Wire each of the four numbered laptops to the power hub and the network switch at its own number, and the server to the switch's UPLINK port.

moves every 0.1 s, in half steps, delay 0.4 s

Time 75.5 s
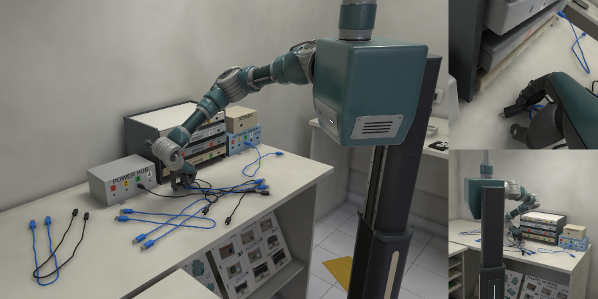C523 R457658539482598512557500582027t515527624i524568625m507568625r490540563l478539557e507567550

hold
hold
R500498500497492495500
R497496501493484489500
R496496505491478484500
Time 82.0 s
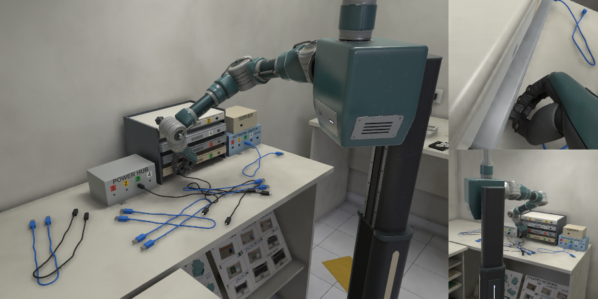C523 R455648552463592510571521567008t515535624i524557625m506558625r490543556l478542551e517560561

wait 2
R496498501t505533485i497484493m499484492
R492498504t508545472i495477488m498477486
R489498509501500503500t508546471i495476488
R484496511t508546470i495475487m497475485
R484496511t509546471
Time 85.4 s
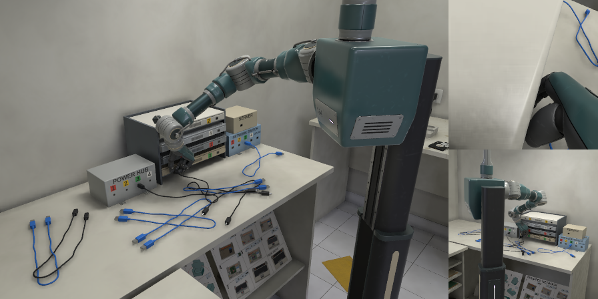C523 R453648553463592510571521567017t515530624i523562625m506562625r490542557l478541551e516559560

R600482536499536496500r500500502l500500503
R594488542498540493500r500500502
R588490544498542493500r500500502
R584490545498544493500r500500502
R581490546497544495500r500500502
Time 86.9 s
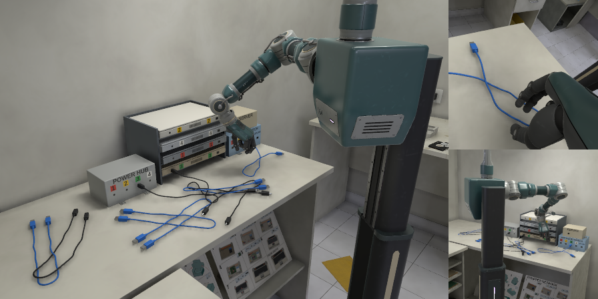C523 R519639583496597526596511473025t515527624i524567625m506566625r490540566l478539559e556541578

R579506560496534499500e517494499
R574508556496528499500
R555512544497520501500
R539514530500514500500
R519510513
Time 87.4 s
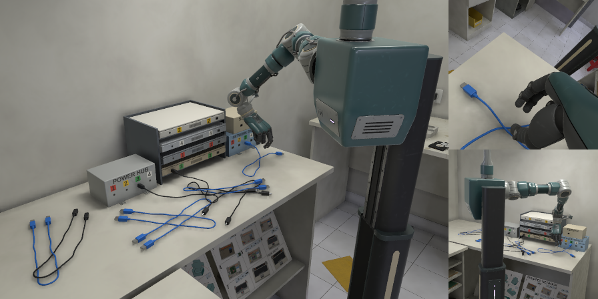C523 R541640600507598520577507437025t515527624i524567625m506566625r490540566l478539559e566535578

hold
hold
hold
hold
hold
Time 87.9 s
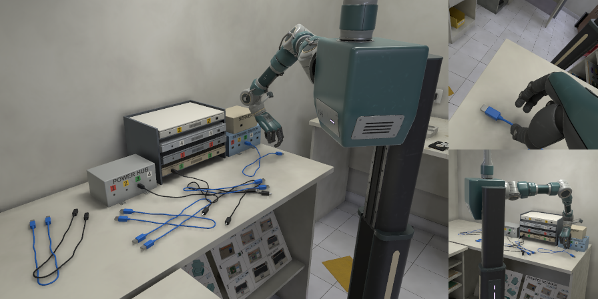C523 R552643609510598517568506427025t515527624i524567625m506566625r490540566l478539559e567536578

hold
R499500496
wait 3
R508504503
R516512510497502501500
R526524517491506508500
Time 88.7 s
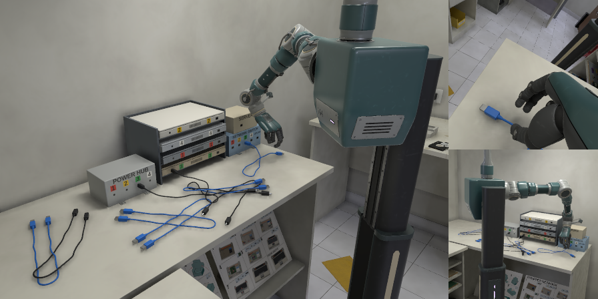C523 R552643608510598518568506427025t515527624i524567625m506566625r490540566l478539559e567536578

R533534522488508511500
R531540521487510515500
R522542516489510515500
R510534508492506512500
R502524501496502507500
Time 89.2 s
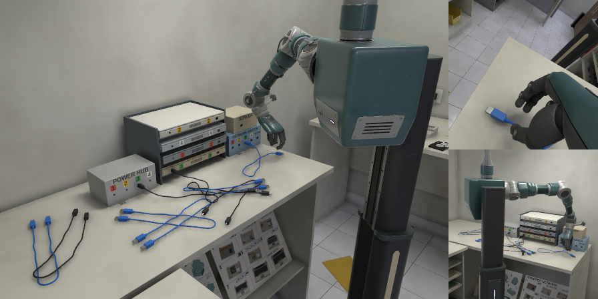C523 R556647611507599513565505424025t515527624i524567625m506566625r490540566l478539559e565537578

R501510496
hold
hold
hold
hold
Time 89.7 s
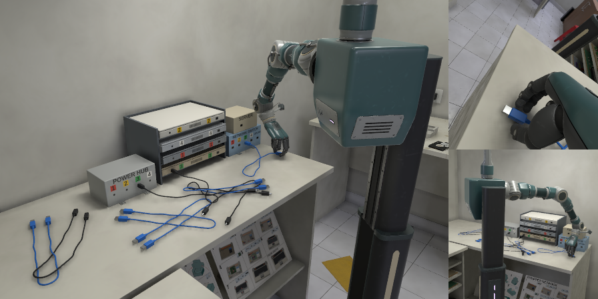C523 R560657614499600504560504420025t515527624i524567625m506566625r490540566l478539559e554547577

R499494496
hold
hold
hold
Rt500504500i500495500m500495500
hold
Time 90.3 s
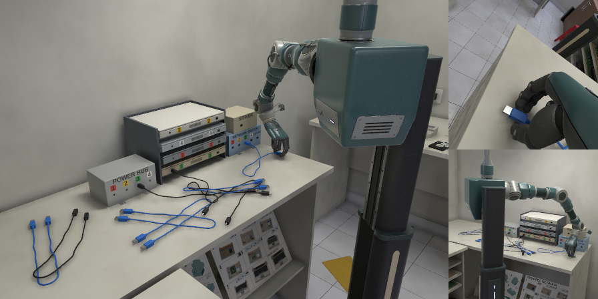C523 R560657614498600504560504420025t515527624i524567625m506566625r490540566l478539559e554547577

Ri500494500m500495500
Rt500503500i500496500m500496500
Rt500503500
Rt500503500
Rt501503499i499497499m500498499
Rt501510497i499493498m500495498r500500498l501500498
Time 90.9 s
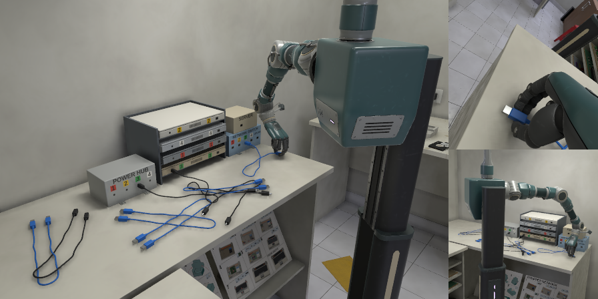C523 R560657614498600504560504420016t515530624i524561626m506561625r490540566l478539559e554547577

Rt502516494i498490496m500492496r500500497
Rl501501497
Rt502516495m500492497r500500497
Rt502517495i499491497m499492497r500500497l501500498
Rt502517494i499490497l500500498
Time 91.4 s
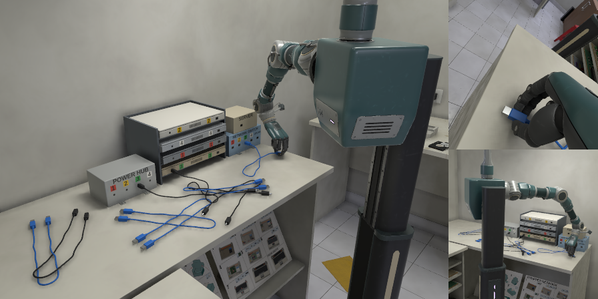C523 R560657614498600504560504420011t515533624i524559625m506559625r490540565l479539558e554547577

Rm499492496r500500497l500500498
Rt501515495i498491497l500500498
Rt501512496i498493497m500493497r500501497l500501498
Rt501511497i498493498m500494498l500501498
Rt501510497i499494498m500495498
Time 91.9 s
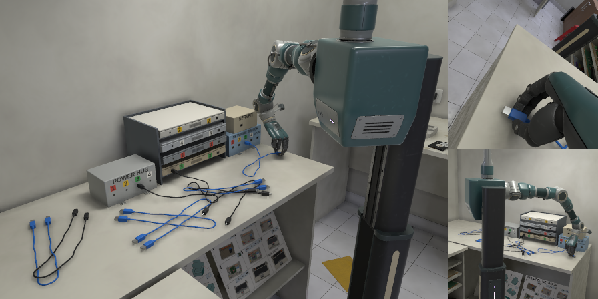C523 R560657614498600504560504420010t515533624i524558625m506558625r490540561l479540555e554547577

Rr499501498l500501499
R499484491t502517494i499491497m499492496r499501499
R496464488500498500500t503526490i498487495m499488494r499502499
R490446480501488498500t503527489i497486494m499487493
R478438465501470496500t503528488i497485494m499486493
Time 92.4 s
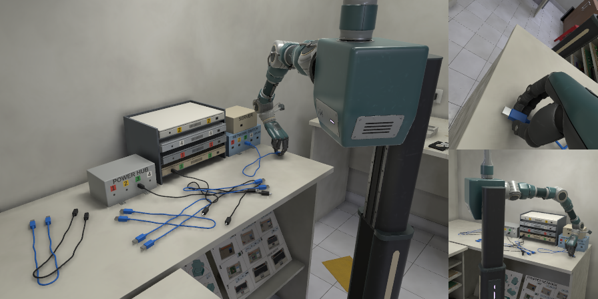C523 R560657614498600504560504420011t515533624i524558625m506558625r491541558l479541552e554547577

R464442456501456496500t503527489l500500499e532454498
R456456454504448495500t503526490i498486495m499487494
R453470451504446493500t503525490m500488494r500501499
R451478452506444496500t503523491i497488495m500489495
R454484455505444497500t503521492i497489496m500490495
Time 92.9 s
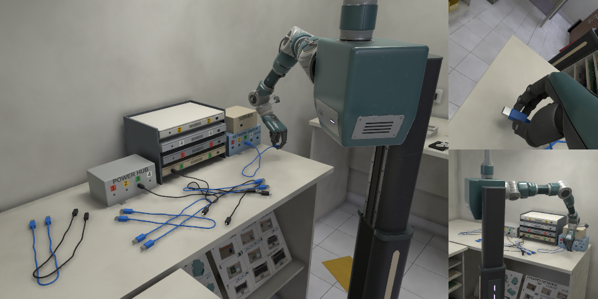C523 R555645609499600505572505431009t514534624i524558625m506558625r490543556l478541552e566537578

R456488456505444497500t503519493i497490496m500491496
R456492454505444497500t503518494
R458494454507444498500t502517494i498490496
R456498456507444498500m499492496
R456500456507444498500i499491497
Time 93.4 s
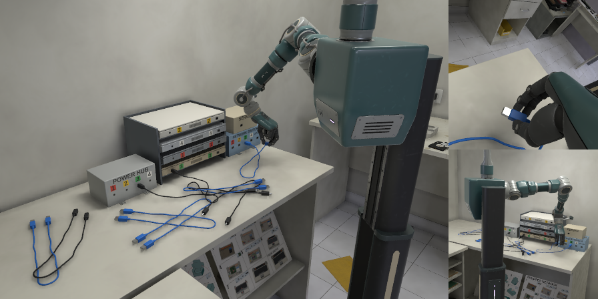C523 R543638598499600509597503476009t514533624i524558626m506558625r490543556l478542551e568530578

R452504454506444500500
R449506456508444503500t503519493i498490496m499491495
R447512457508446503500i498489496m500490495
R446518459506452502500t503520493
R449522468504462501500t503522492i498488495
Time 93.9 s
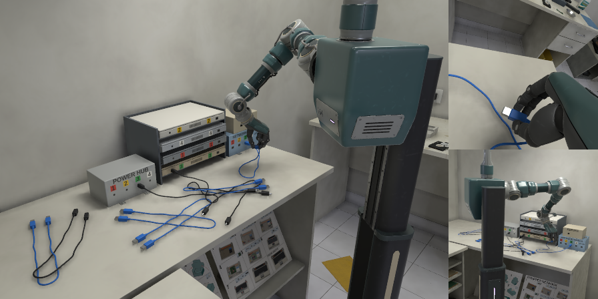C523 R530637586495599514596501529010t515533624i524558626m506558625r490543556l478542551e564532578

R459524484504472501500m499490495
R476520496503484503500t502521492
R492510499501494503500i498489496
hold
R503498499500500500500
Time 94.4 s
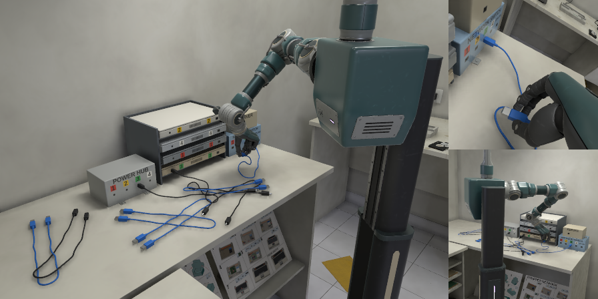C523 R515642576487598514574500567009t515533624i524558625m507558625r490543556l478542551e556540578

hold
hold
hold
hold
R504500501
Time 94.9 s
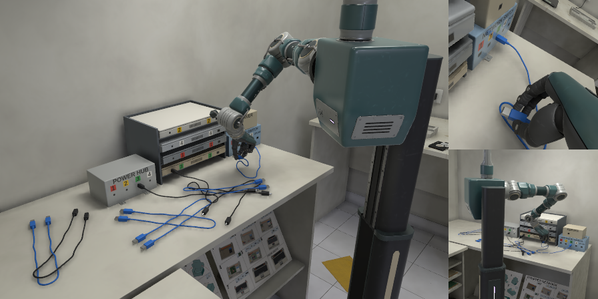C523 R513644577485598514571500571010t515533624i524558625m507558625r490543556l478542551e554542578

hold
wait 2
R490504509499502502500
R478508522497504503500
R468510532497506503500
R462510538499506504500
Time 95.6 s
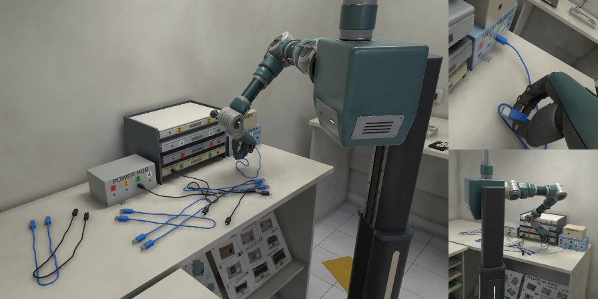C523 R513644577485598514571500571010t515533624i524558625m507558625r490543556l478542551e554542578

R462510538498506506500
R466506533
R475502523499502502500
R485500514
R492498510
